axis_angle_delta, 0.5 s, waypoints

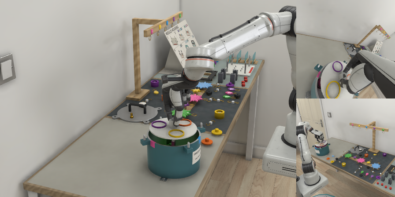R 470 390 188, 2 0 -100, 76 -65 1, 11, tips 21 44 176, 23 89 177, 9 63 89, -14 60 80, -31 60 72. Base. Camera -49 1576 790, 43 -82 -37, -89 -45 -3

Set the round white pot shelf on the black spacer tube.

position: -0.1 -0.1 -2.4; rotation: -0.05 0.93 -0.35 1.0; gripper: 0.0; thumb: 0.2 2.1 -0.6; index: 0.2 -2.1 -0.7; middle: 0.0 0.0 0.1; ring: 0.0 0.0 0.0; little: 0.1 0.0 0.0
base: 0.0 0.0 0.0
